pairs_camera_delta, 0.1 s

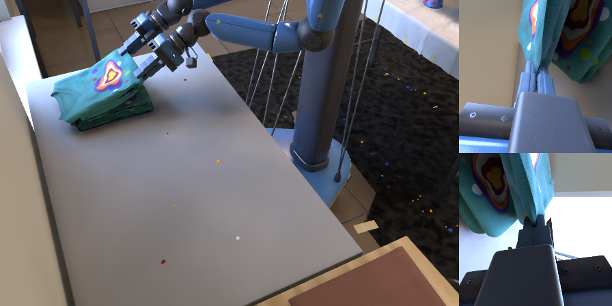R -318 -303 1316, -76 65 5, -44 -45 -78, 5. L -251 -219 1230, -76 65 5, 43 45 78, 6. Base. Camera 832, 0 -71 -71

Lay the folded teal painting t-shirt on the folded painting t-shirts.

R: position x=+5 y=+2 z=+2 rotation rx=+0.0 ry=-1.4 rz=-0.7 grip=-5 | L: position x=+8 y=+1 z=+4 rotation rx=+0.0 ry=-1.1 rz=-0.4 grip=-1 | base forward=+0 left=+0 turn_left=+0.0
